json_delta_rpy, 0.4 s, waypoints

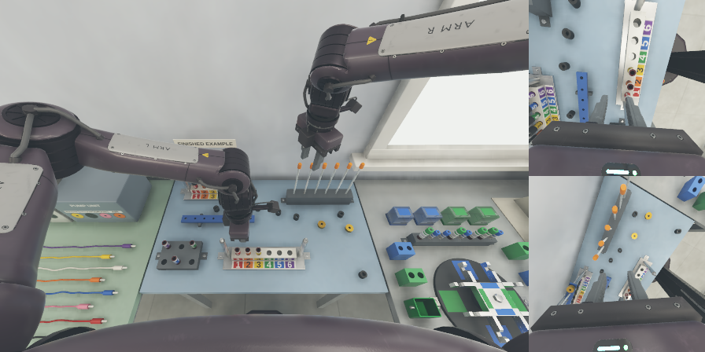R 515 -126 1162, 0 1 -100, -86 -50 -1, 38. L 388 63 977, 0 0 -100, -100 0 0, 32. Base. Head 0 52. Camera 132 -1 1586, 61 0 -79, 0 -100 0

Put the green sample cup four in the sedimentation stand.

{"right": {"position": {"x": 0.2, "y": 1.0, "z": 0.1}, "rotation": {"roll": -0.1, "pitch": 0.0, "yaw": 0.0}}, "left": {"position": {"x": 32.7, "y": 94.4, "z": 22.4}, "rotation": {"roll": 0.1, "pitch": 0.2, "yaw": 0.0}}, "base": {"forward": 0.0, "left": -0.1, "turn_left": 0.0}}
